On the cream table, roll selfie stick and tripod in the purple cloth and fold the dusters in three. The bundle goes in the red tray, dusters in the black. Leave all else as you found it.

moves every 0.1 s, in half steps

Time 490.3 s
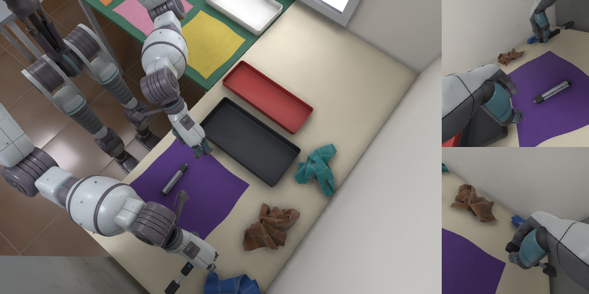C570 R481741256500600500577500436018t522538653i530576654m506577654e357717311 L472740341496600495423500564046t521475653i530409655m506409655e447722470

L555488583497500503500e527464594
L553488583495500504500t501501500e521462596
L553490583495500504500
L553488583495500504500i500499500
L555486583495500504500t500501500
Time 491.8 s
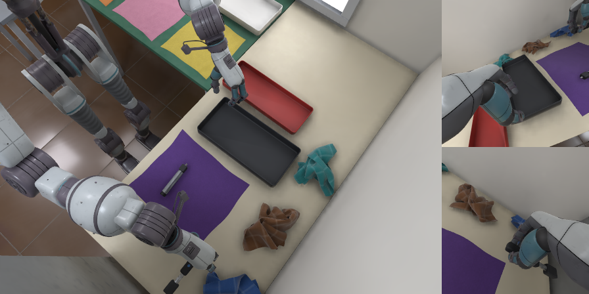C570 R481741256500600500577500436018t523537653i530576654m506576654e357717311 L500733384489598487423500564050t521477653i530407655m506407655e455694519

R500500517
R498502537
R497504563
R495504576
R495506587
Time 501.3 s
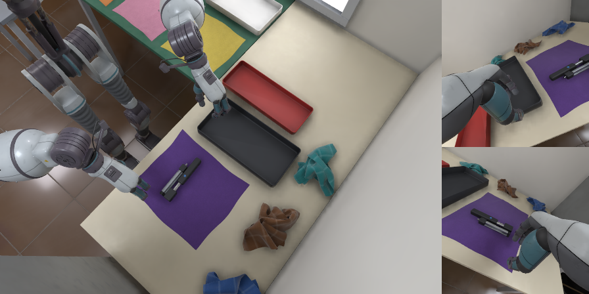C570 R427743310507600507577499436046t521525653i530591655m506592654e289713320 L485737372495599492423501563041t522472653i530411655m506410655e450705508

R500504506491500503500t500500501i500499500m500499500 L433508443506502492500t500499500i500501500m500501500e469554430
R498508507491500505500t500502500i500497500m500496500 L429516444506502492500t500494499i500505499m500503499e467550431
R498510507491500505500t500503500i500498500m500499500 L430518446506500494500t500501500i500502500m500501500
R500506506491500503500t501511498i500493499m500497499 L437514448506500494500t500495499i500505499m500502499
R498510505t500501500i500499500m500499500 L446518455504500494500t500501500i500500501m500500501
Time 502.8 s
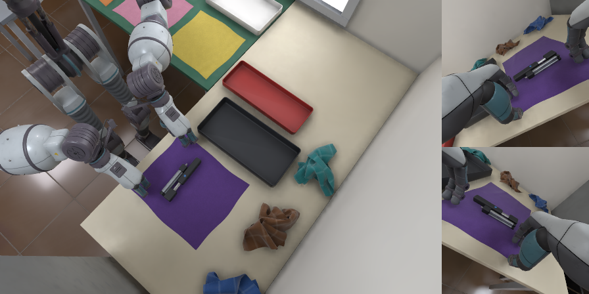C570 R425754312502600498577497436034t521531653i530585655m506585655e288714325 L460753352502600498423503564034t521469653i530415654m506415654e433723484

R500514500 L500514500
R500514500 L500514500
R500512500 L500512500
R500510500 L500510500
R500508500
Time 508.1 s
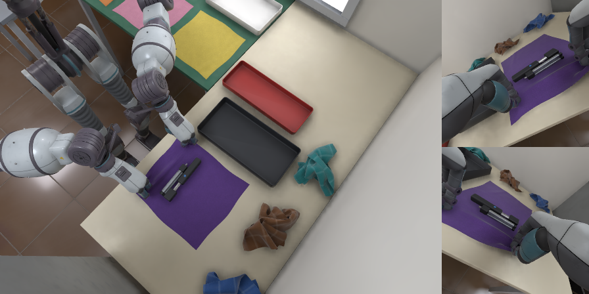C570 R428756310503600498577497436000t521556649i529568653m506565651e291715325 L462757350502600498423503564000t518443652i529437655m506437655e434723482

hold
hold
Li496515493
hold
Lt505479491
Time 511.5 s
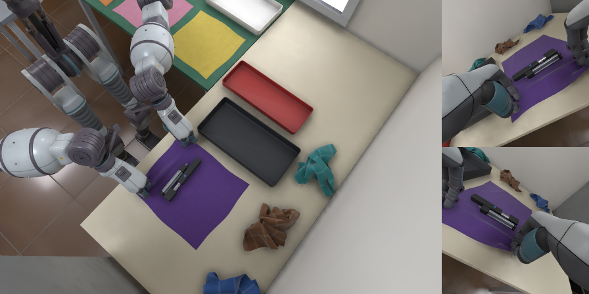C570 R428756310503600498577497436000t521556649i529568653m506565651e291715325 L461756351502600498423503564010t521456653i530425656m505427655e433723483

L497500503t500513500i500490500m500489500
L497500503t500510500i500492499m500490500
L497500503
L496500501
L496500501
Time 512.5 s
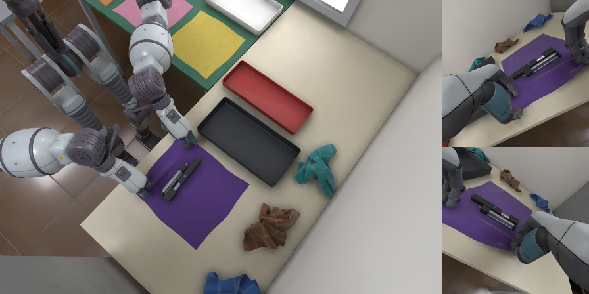C570 R428756310503600498577497436000t521556649i529568653m506565651e291715325 L460757352502600498423503564032t521468653i530415655m505415655e432723484

L500506500
L500508500
hold
Lt501501501
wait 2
Lt501499500m500501500
L501508497t501495499i499503499m500503499
L503508497t502487497i499508498m500505498
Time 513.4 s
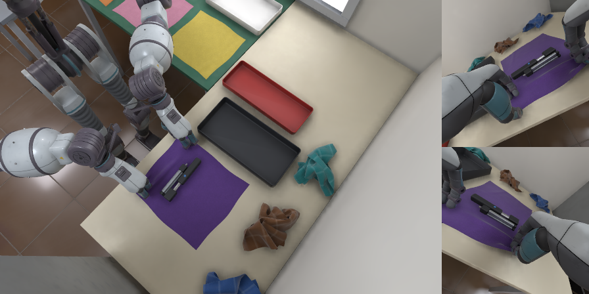C570 R428756310503600498577497436000t521556649i529568653m506565651e291715325 L460757352502600498423503564031t521468653i530416654m505416655e432723484

L505508496t502485496i500509498m500505498
L505506496t502481494i500511497m501506498
L505502496t501487496i500508498
L503500497t501490497i500507498m500504499
L503500497t501492498i500506498m500504499
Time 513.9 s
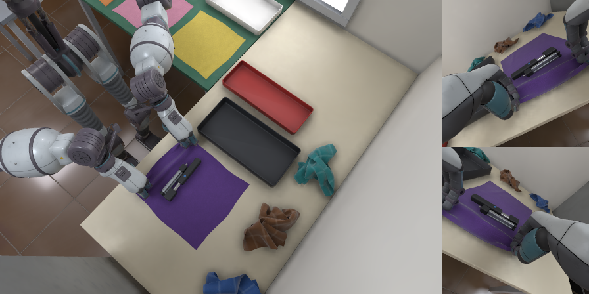C570 R428756310503600498577497436000t521556649i529568653m506565651e291715325 L461758351502600498423503564000t523447647i530430651m506424652e433723484

L503500497i500506499m500504500
L503500497t501493498i500507499m500504500
L503500497t501493498i500507498m500504500
L503500497t501491498i499508498m500504500
L503500497t501491497i499509497m500504499
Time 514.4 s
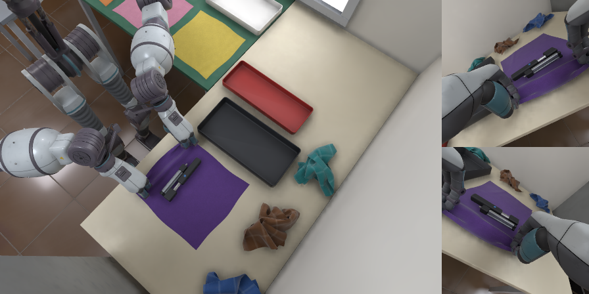C570 R428756310503600498577497436000t521556649i529568653m506565651e291715325 L461758351502600498423503564000t523444648i530431652m506430652e433723483

L504500499t501490497i499510497
L504500499t502490496i500511496m500503499
L503500497m500502500
Lt502489496i500512496m500502500
Lm500502500
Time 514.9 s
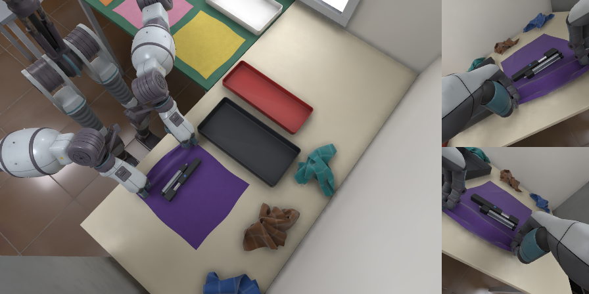C570 R428756310503600498577497436000t521556649i529568653m506565651e291715325 L462758350502600498423503564000t522443648i530431653m506434651e433723482

hold
Lt502488495i499513495m500503499
Lt502487495
hold
Li500513495
hold
Li500514495m500502500
R500500500 L500500500
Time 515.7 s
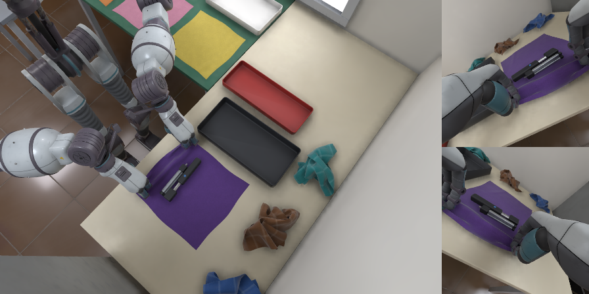C570 R428756310503600498577497436000t521556649i529568653m506565651e291715325 L462757350502600498423503564000t522443649i530432654m506435652e433723482

R500496500 L500496500m500503499
R502488499 L502488499t503486495e510498499
R503482497 L502482499i499514494
R503478497m500498499 L502478499t503486494
R502478499 L500480500t502485494i499515494m501503499
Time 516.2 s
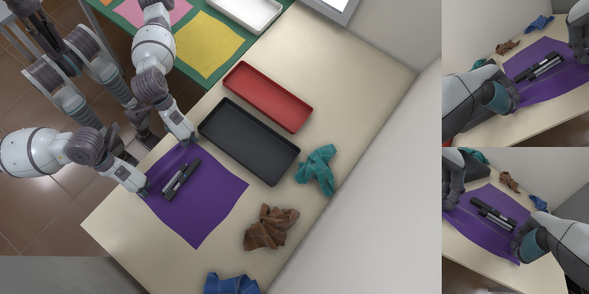C570 R429753309503600498577497436000t521556649i529568653m506565651e292715324 L462754350502600498423503564000t522443650i531432654m506436652e435723482

R502478499t500493504i501501501m500502503 L502476499
R505480496t500494504i501499501m500500503 L503478497i498515494
R508480493t500496503m500499502 L508478493t500507503i499501500m500498502
R511478490t501500501i500496500 L513480489t500506503i499503500m499500502
R515478488t501507498i500496499m500498499 L515480488
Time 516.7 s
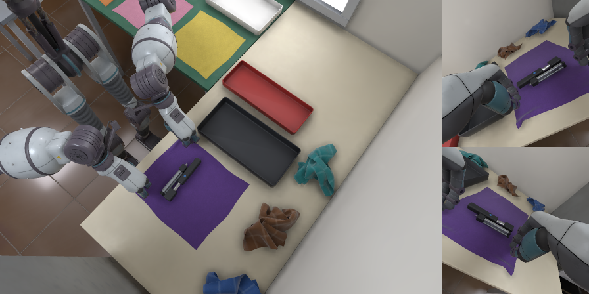C570 R431747308503600498577497436000t521550653i530566655m506564654e294716322 L464748348502600498423503564000t521448653i530432655m506435654e437723479

R512486492t502517494i499489496m500495498 L510486492i500505500m500501501
R505494496t502520492i499488495m500494497 Lt501495498i500504498m500501499
Rt502511496i499493497m500497499 Lt502484495i499510496m501505498
Rt501503499i500498499m501500500 Lt502483494i499511496
R500502500t501501499i500499499m500501500 Lt502487495i499509496
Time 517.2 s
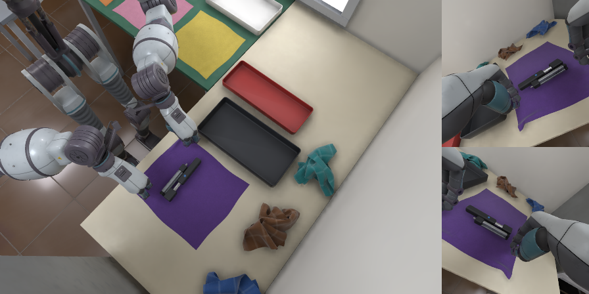C570 R432746307502600498577497436000t521553652i530566654m506563654e296716321 L465747348502600498423503564000t521446652i530433655m506437654e438724477

R501504502t501499500i501499500m500502501 L500504500t501494498i500506498m500501499
R499506503t500494500i501503500m500505500 L500506500t500505500i501498500m500495500
R497508503501500502500t500492501i500505501m500506501 L499508503t500509501i501495501m500494501
R496510501m500506500 L499508503501500502500m500495501
R497510503 L498510501
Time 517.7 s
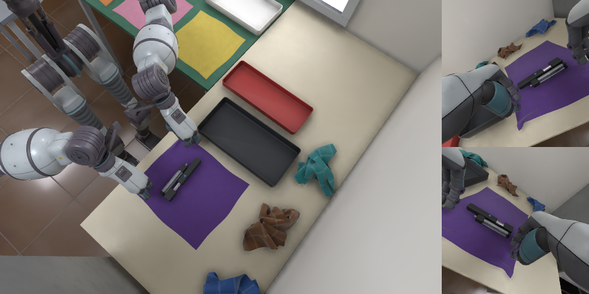C570 R431747307502600498577498436005t521545653i530571655m506569654e296716321 L465748348502600498423503564003t521454653i530430655m506432654e437723478

R497510503t500496500i500503500m500504500 L500510500t500504500i500497500m500496500
R497510503 L498510501
R497510503503500501500t501498500m500503500 L499510503503500501500t501502500m500496500
R495510504t501499500 L499510503
R496508501t501497500i500503499m500503500 L498510501t501503500i499497499m500496500
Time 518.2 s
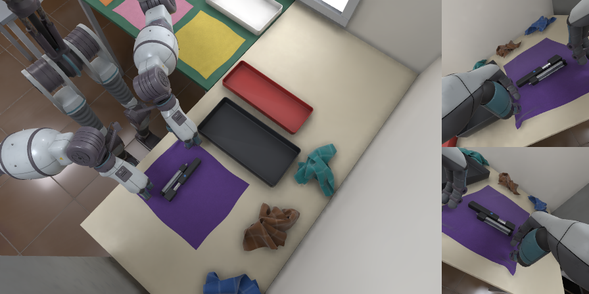C570 R430750308501600499577499436012t521542653i530574655m506574654e295716322 L465751348501600499423501564010t521457653i530427655m506427654e437724478

R496510501 L498510501
R497510503t500497500i500503500m500503500 L498508501t500503500m500497500
R497510503501500502500 L499508503i500498500
R499508503t500496500i500504500m500504500 L499510503t500504500i500496500m500497500
R498510501t500494500i500506500m500507500 L499512503501500502500t500507500i500493500m500494500
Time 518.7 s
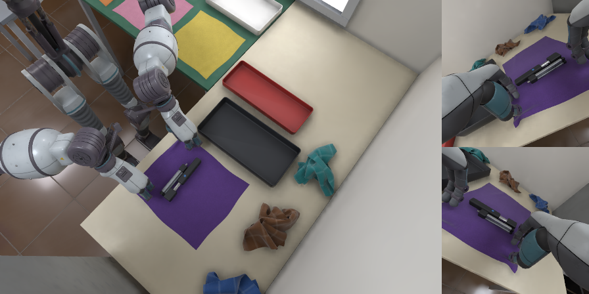C570 R430752309500600500577500436022t521537653i530579654m506579654e294716323 L464753349501600499423501564020t521462653i530422654m506422654e436724479

R498512501t500491500i500509500m500509500 L500514500t500509500i500491500m500491500
R498514501t500491500i500509500m500509500 L500514500t500510500i500490500m500490500
R500514500 L500514500
R500514500 L500514500m500496500
R500512500 L500512500
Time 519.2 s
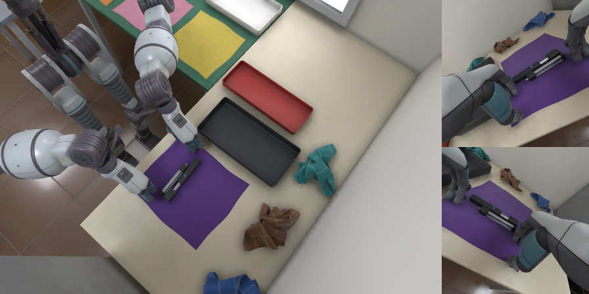C570 R430756309500600500577500436042t521527653i530589654m506589654e293716324 L464757349500600500423500564042t521473653i530411654m506411654e435724479

R500510500t500499500 L500510500
R500508500 L500506500
hold
Ri499501500
hold
Lt501501501
R500504500t501499501i500501501m500501501
R498498501 L500498500t501502501
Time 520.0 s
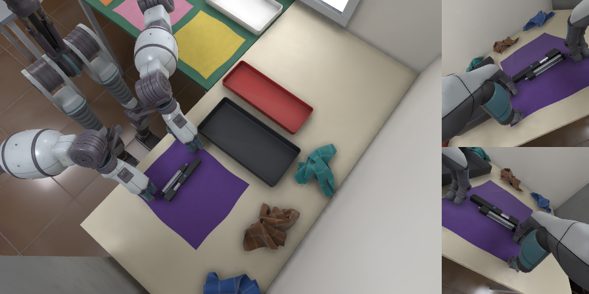C570 R430756309501600500577499436042t521527653i530589654m506589654e293716324 L464757349500600500423500564042t521473653i530410654m506410654e435724479

R496492501501500502500i500501501 L499492503502500499500
R493492505503500503500i500501500 L493492505503500501500
R492494507504500505500 L490494508504500505500
R494504506504500505500i500499499 L492504507t500500499
R499508503 L497508503
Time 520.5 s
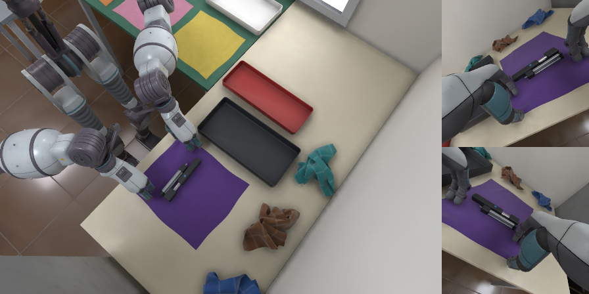C570 R428755310498600502577503436044t521526654i530590655m506590655e293716324 L462756350498600502423497564044t522474654i530410654m506410654e435724479

R500510500 L498510501
R500508500m500500499 L500508500
R498508501 L500508500
R498508501i500501501 Li500500501
Rt500500499
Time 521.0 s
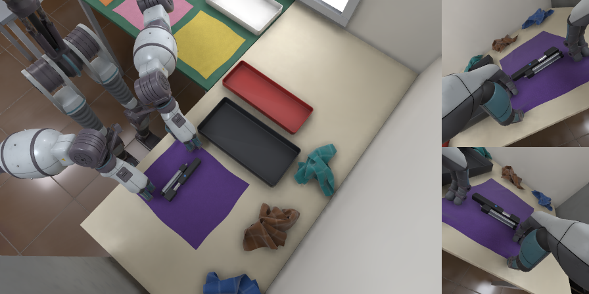C570 R428756310498600502577503436044t521526654i530589654m506590654e293716324 L462757350498600501423498564043t522474653i530411654m506411654e434724480

Li500499501
hold
R500508500500500500500i501501500 L498508501500500500500m499499501
R498508501497500499500i501500500 L498508501499500496500i501500500
R498508501497500497500m500501500 Lm500499500e503498508
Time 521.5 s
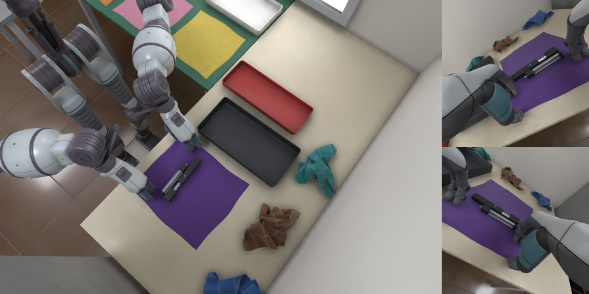C570 R428756310500600501577500436043t521526653i530589654m506590654e292716325 L462757350500600500423500564043t522474653i530411655m505411654e434724481

Rt500505500i500497500m500499500 Lt500495500i500504500m500501500
Rt501513498i500491498m500496499 Lt500489498i500508498m500504499
Rt502521496i499486497m500493499 Lt501482497i499512498m500506499
Rt502523494i499484496m500492498 L502506499500500500500t501479495i500515496m501508498
R501504497t501514496i500490498m500494499 Li500510498
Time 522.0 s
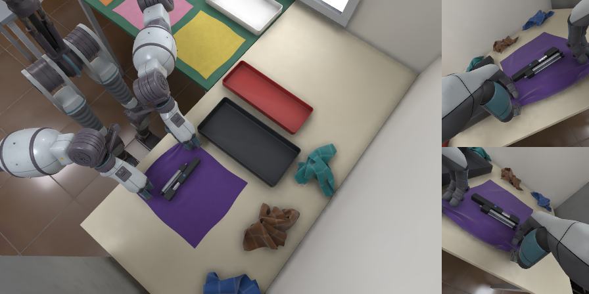C570 R428757310501600500577500436010t523548648i529573651m506583652e291716325 L463758350501600500423500564012t523454649i530425652m506418652e434723481

Rt500503500i500497500m500496500 Lt500495499m500504500
Rt499494503i500503502m500498501 Lt499504502i500499501
R500502500t499492503i500504502 L500502500t499507503i500497502m500500501
Rt499492503i500505502m500501501 Lt499508503i500495502m500499501
Rt499490502i500507502m500502501 Lt499510503i500493502m500497502
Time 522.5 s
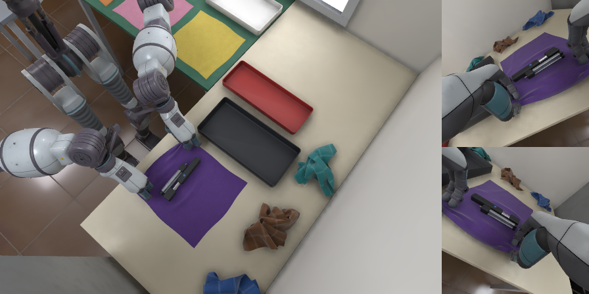C570 R428756310501600500577500436016t522542651i529575653m506581653e292716325 L463758350501600500423501564014t522457651i530425653m506420653e434723481

Rt499489502i500509502m500503501 Lt499511503i500491502m500496502
Rt499490502i501509502m500503501 Lt499511502i500492501m500496501
Rt499492502i501508502 L500506500t500510501i500494501m500496501
Rt500493501i501508501 Lt500510501i500496501
Ri500507501m500501501 Lt500509501i500497501
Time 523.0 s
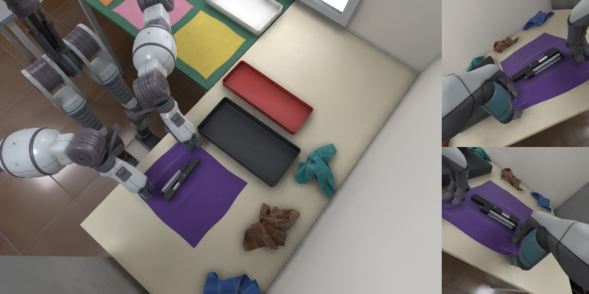C570 R428756310501600500577500436031t521532653i530583654m506584654e292716325 L463757350500600500423501564031t521468653i530416655m506416654e435723481

Rt500499500i500502500m500498500 Lt500502501i500500501m500501501
R501506497t500505500i500499500m500499500 Lt500496500i500502500m500501500
Rt501512498i500494499m500497499 L502508499t501488498i500506498m500503499
Rt502519495i500490497m500495498 Lt501481496i500511497m500506498
Rt502519495i499490497m500495498 Lt501485497i500507498m500504499
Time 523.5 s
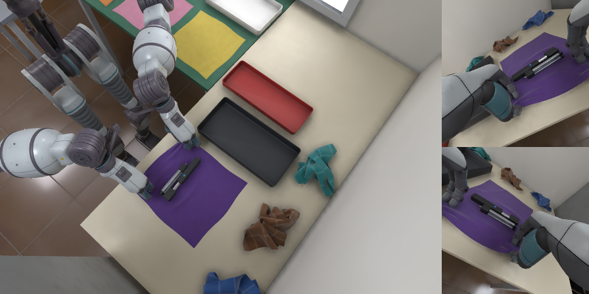C570 R428756310500600500577500436018t522541651i530578653m506581653e292716325 L462757350500600500423500564019t522460652i530423653m506419653e435723481

Rt500504499i500498500m500499500 Lt500497499i500500501m500501500
Rt499495502i500503502 Lt500504501
Rt499492503 Lt499506502
Rt500498501i500501501m500499501
R502504499t500501500 L502504499m500500501
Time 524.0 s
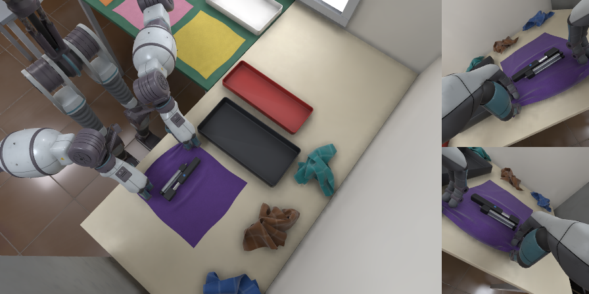C570 R428756310501600500577500436014t522543651i530575653m506580654e292716325 L463757350501600500423501564014t522457652i530425653m506421653e435723481

Rt500506498i500497499m500496499 Lt500498500i500501500m500502500
R502504499t500506498i500497499 L502506499t500495499i500503499m500503500
Rt500508498i500495499m500497499 L502506499t501491498i500505499m500504500
Rt501513496i500492498m500495499 Lt502485495i500509497m500505498
R501502497t501512496i500492498 Lt501488496m500504499
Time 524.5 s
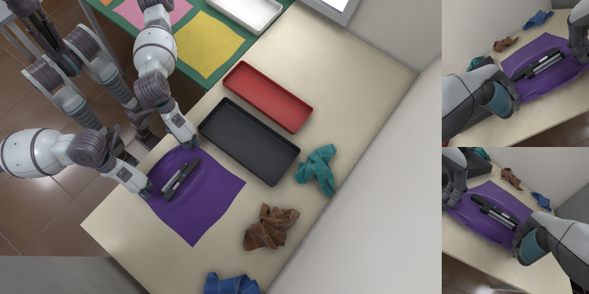C570 R429757310501600500577500436001t522552649i530571652m506576653e292716325 L463758350500600500423500564001t523449650i530430652m506425653e435723481

Rt501509497m500496499 Lt500494499i500504499
Rt501509497m500497500 L502502499t500493498i500505499m500502500
Lt501491497i500507498m500503500
Rt501511496i499491497m500497500 Lt501488495i500509497m500505499
Rt501513495i499489496m500497499 Lt501487495i499510497
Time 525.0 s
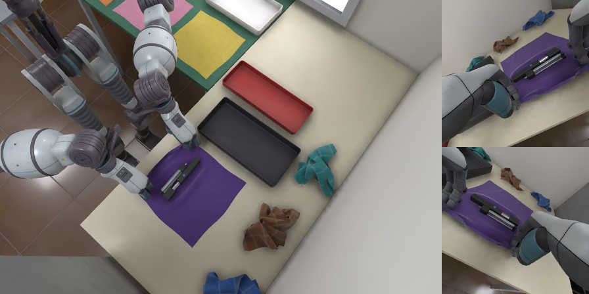C570 R429756310501600500577500436000t522553650i530571653m506570652e292716325 L463758350500600500423500564000t523448650i530430653m506429652e435723481

R502504499t502514495 L501502497t501486495i499511497m500503499
R501504497i500488496m500498499 Lt502485494i499512496m500503499
R501504497t502515495 L504504499t502484494
R501504497t502515494i500487496m500498500 Lt502483493i500513495m500503499
L504504499
R502504499t502516494i499486496m500498500
Ri499486495 Lm500502500
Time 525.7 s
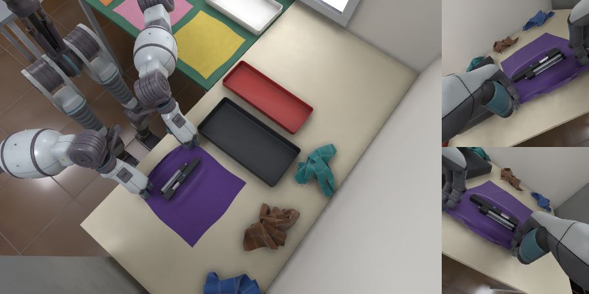C570 R429756309501600500577500436000t522553650i530570653m506567651e293716325 L463758349500600500423500564000t522448650i530431653m506433651e435724480

Rt502517493m500498499
Rt502518493i499486495m500497500
Li499513495m500502499
Lt502482493
Rt503519492i500485494m501497499
Rt503520492
Li500514495m500503499
hold
R502504499i499484494m500497498 L502502499
R502500499 L502500499t503482493m501503499
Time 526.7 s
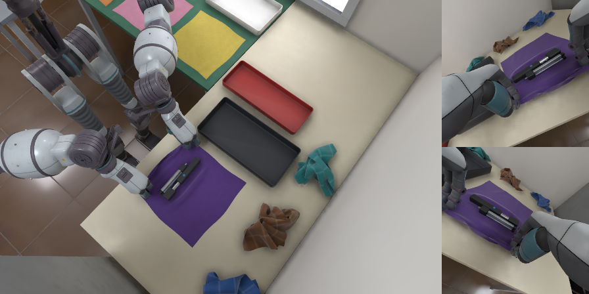C570 R429756309501600500577500436000t522553651i531569654m506565652e293716325 L463757349500600500423500564000t522447651i530431654m506434652e435724480

R502498499 L502496499i499514494
R500494500m500496498 L502494499t503482493
R500492500 L502492499i499515494
R500490500 L500492500
R500492500i498487494 L500492500m500504498
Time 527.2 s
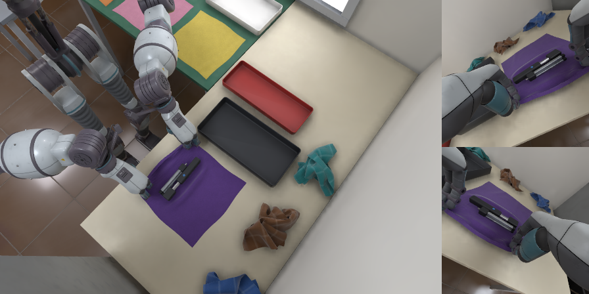C570 R429755309500600500577500436000t521557650i531566654m506566652e293716324 L464756349500600500423500564000t521447651i529431654m506433652e435724480

R502492499 L500492500t503482492
R502492499e505498490 L500490500
R504488499 L500488500
R503488497 L502488499
R503486497 L502486499
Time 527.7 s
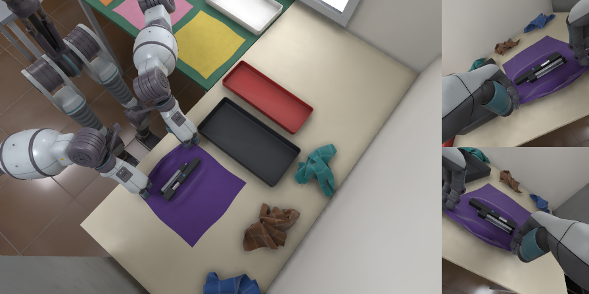C570 R430752309500600500577500436000t521557650i531567654m506566652e294716323 L464753349500600500423501564000t521447651i529431654m506433652e436724479

R503486497 L502488499
R503486497 L502488499
R503488497 L501488497
R502490499 L499488498
R502492499 L499490498
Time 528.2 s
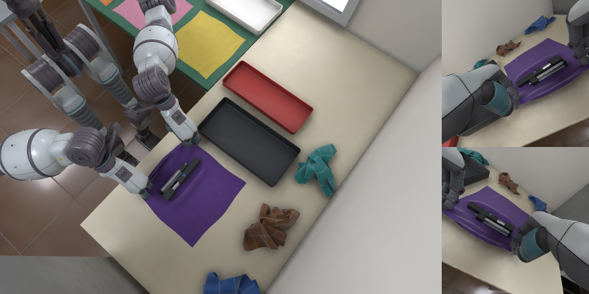C570 R431749308500600500577500436000t521557650i531567654m506566652e296716321 L464750349500600500423500564000t521447651i529431654m506433652e437724478

R502494499 L500494500
hold
hold
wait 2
R502498499 L504498499
R505496496 L505496496
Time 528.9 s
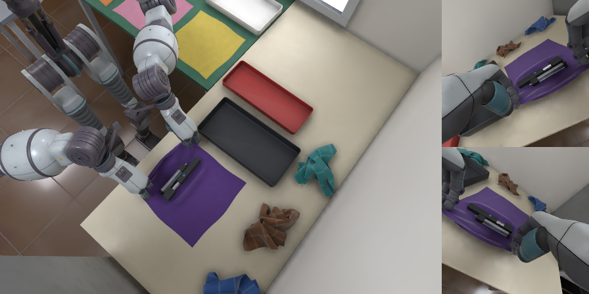C570 R431748308500600500577500436000t521557650i531567654m506566652e296716321 L465749348500600500423500564000t521447651i529431654m506433652e437724477

R508492493 L508492493
R509490490 L509490490
R511490490 L511490490
R512490492 L511490490
R512492492 L512492492
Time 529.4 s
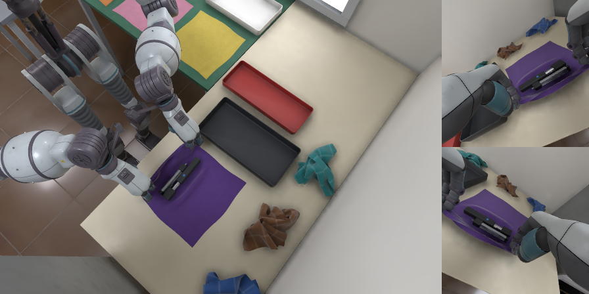C570 R434745306500600500577500436000t521557650i531567654m506566652e299717319 L467746346500600500423500564000t521447651i529431654m506433652e439724474

R511492490 L514492491
R511496490 L513494489e516496490
R513498489 L513496489
R513498489 L513496489
R511498490 L512500492
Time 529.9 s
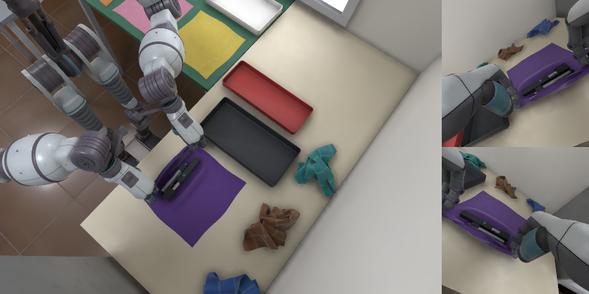C570 R437744303500600500577500436000t521557650i531567654m506566652e303717318 L470745343500600500423500564000t521447651i529431654m506433652e442724471

R513496489 L513496489
R513498489 L513498489
R513500489 L513500489
R511502490 L511502490
R514502491 L511502490
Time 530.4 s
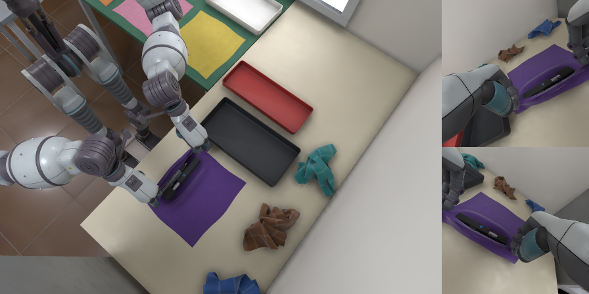C570 R440744300500600500577500436000t521557650i531567654m506566652e306717317 L473745341500600500423500564000t521447651i529431654m506433652e443724468

R512504492 L512504492
R513504489 L514504491
R511506490 L513504489
R513504489 L513504489
R511504490 L511506490
